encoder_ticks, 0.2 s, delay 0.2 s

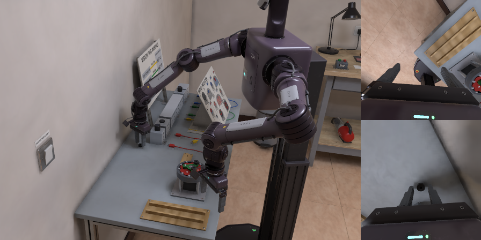R joints 69 21 -127 34 -46 22 -102, 572 -332 27, 0 0 -100, 64 -77 0, 38. L joints 89 76 -120 120 -62 -15 -29, 328 321 171, -1 -1 -100, 36 -93 0, 109. Torso joints 879. Base. Camera 608 1370 1069, -13 -87 -47, -99 13 3
2832,2292,598,2429,1530,2297,889,38,3056,2918,678,3419,1343,1872,1719,109,879,0,0,2048

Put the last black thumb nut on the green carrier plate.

2803,2261,585,2369,1545,2323,889,38,3056,2919,678,3419,1343,1872,1719,109,879,0,0,2048
